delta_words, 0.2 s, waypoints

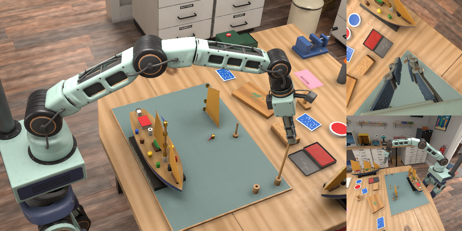R 401 998 973, 33 94 -6, -20 1 -98, 17. Base. Camera 1254, 2 69 73, 100 -3 0

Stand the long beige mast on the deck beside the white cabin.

R down 17 tipaway 0
